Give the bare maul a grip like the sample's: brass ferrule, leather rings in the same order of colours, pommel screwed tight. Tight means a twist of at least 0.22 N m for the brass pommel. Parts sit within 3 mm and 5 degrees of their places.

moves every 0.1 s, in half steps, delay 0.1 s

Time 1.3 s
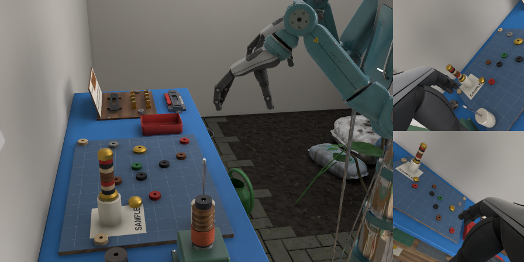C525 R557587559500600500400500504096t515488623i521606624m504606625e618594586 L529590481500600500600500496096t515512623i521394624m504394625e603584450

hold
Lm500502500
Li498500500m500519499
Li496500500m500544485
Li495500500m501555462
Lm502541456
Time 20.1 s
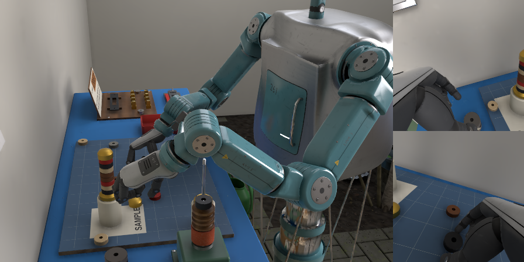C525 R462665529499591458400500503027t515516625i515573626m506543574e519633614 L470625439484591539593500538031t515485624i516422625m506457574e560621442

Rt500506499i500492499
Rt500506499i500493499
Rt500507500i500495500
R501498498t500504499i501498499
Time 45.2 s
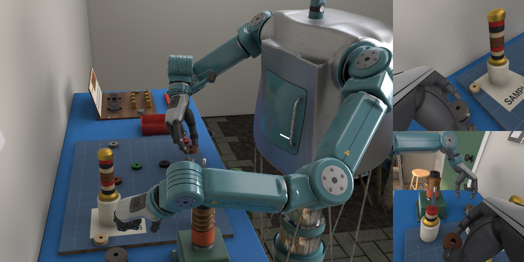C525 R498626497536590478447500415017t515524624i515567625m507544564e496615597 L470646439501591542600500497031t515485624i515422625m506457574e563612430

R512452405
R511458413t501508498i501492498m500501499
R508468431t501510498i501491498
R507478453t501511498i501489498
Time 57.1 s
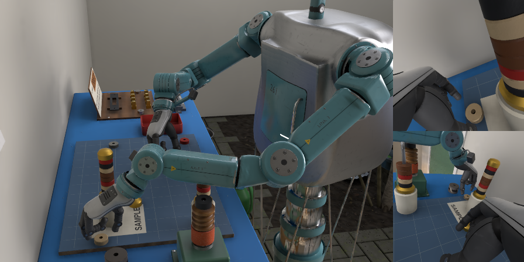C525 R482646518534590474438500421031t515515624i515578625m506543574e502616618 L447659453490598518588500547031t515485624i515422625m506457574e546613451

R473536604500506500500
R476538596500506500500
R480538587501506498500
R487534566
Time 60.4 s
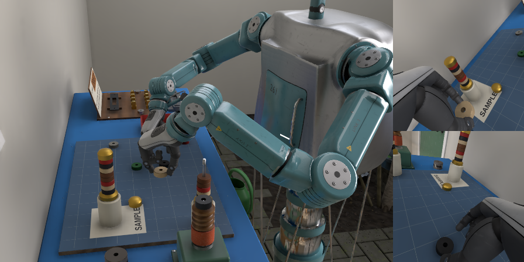C525 R475659550532591472433500425031t515515624i515578625m506543574e513608643 L485620462506598519595500469015t515475624i515434625m507456564e565608426

L585470515501536498500
L572478514503530499500
L554484510503522499500
L534490506501514498500
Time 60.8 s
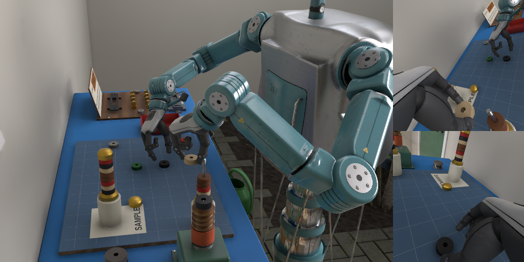C525 R475659550532591472433500425031t515515624i515578625m506543574e513608643 L499615464509598518587501451016t515475624i515434625m507456563e571607422

hold
L504500502501502498500
L500500500
hold
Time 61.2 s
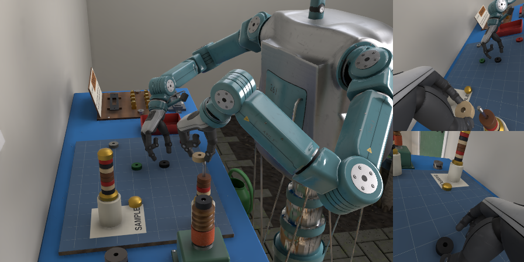C525 R475659550532591472433500425031t515515624i515578625m506543574e513608643 L503614465511598517585500447016t515475624i515434625m507456563e572607421

L501500503
L508502512
L515502522
L516504524
L512506518
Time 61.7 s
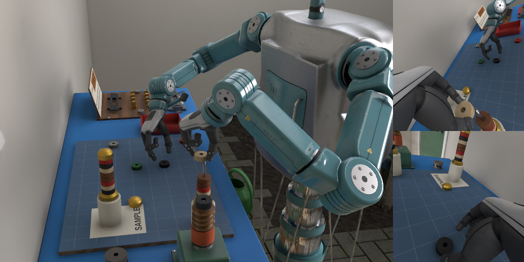C525 R475659550532591472433500425031t515515624i515578625m506543574e513608643 L505614468511598517585500447016t515475624i515434625m507456563e573608421

L507506509
L503506503
L500512500
L500520500
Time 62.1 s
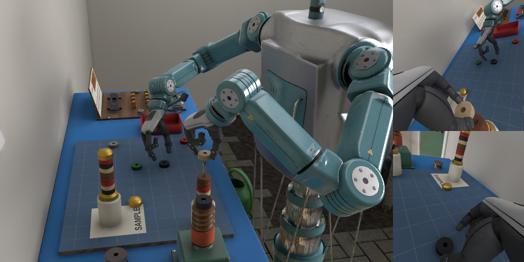C525 R475659550532591472433500425031t515515624i515578625m506543574e513608643 L506616470511598518585500447016t515475624i515434625m507456563e574609421

L500538500
L500552500
L500552500
L500540500
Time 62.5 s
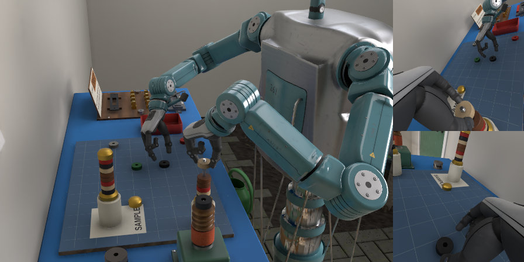C525 R475659550532591472433500425031t515515624i515578625m506543574e513608643 L506623470511598518585500447016t515475624i515434625m507456563e577612422

L500522500t500485497m500499499
hold
hold
hold
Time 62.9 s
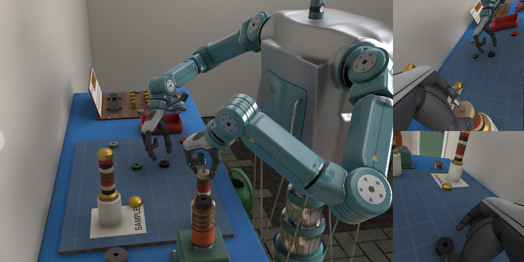C525 R475659550532591472433500425031t515515624i515578625m506543574e513608643 L506628470511598518585500447016t514475624i515434625m507455562e579614423

R507516494t500503500i500497500 L500500500t501489497i502512497
R512532488t500505500i500495500 Lt501496499i501504499
R512534488 L500498500t500501500i500499500
R507524494t500504500i500495500 L498496495t500501500i500499500
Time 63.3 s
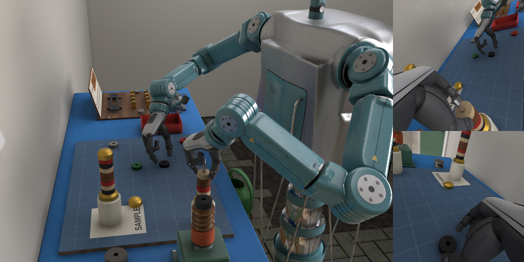C525 R476663548532591472433500425026t515518624i515575625m506543574e514610641 L506628470511598518585500447017t514476624i515433625m507455562e579614423

R503512499t500504500i500496500 L491492481503500499500t500502500i500498500
Ri500496500 L485488459506500496500t500502500i500498500
Rt500503500i500496500 L498484434509500493500t500505500i500494500m500501502
R502498496t500504500i500496500 L521484420512500492500t501510500i500489500m500502506
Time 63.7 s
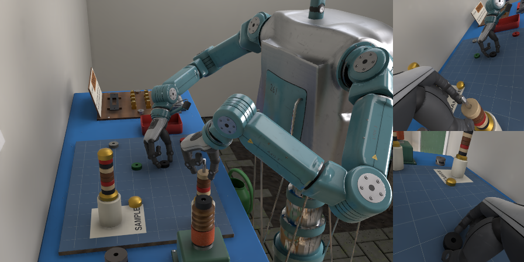C525 R477665548532591472433500425020t515522624i515571625m506543574e514611641 L504627466512597520585500447020t514478624i515431625m507455562e578612422

R506484487i500495500 L557490429514500493500m500502507
R510468472500498500500t500499500i499500500 L586500447515500491500i500494500m500501507
R514452452500496500500t500505499i500494499 L597506466515500491500m500500506
R521444435500496500500t501511498i502489497m500500497 L591506476512500492500
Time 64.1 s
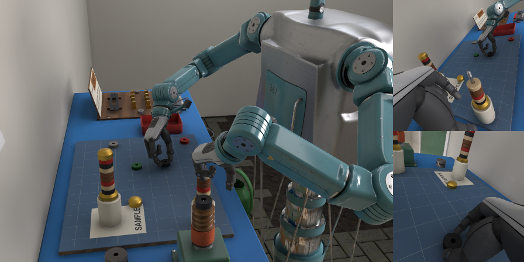C525 R478662545532591472434500425018t515523624i515568626m506543574e513611640 L515625452517594529585500447033t515487624i515420625m507457570e590609417

R524440423500494500500t501516496i502485495 L570506480509502493500
R526440420500494500500i502486496m500500497 L548502484507502494500
R524440419500494500500t501516496i502485496m500500497 L524502489m500500501
R527442418498494499500m500500497
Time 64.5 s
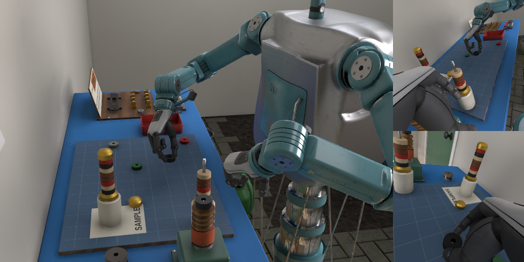C525 R482650530533591473437500423015t515525624i515566625m506544571e507615630 L530625448522591535585501447034t515487624i515420626m507457573e606606414

R527444418498494499500m500500497 L500500500
R527444418500496500500m500500497
R527444416500496500500
R527444416500494500500m500500497
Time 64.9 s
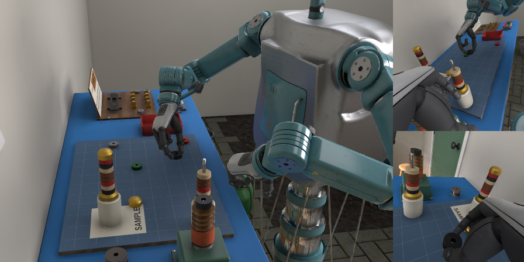C525 R489637511534591475440500420015t515525624i516567625m506544567e498616609 L531625447522591536585500447035t515488624i515420626m507457574e607605414

R525446415500494500500
R525446415500494500500
R528448414498494499500m500501498
R527448416497494501500e486466411
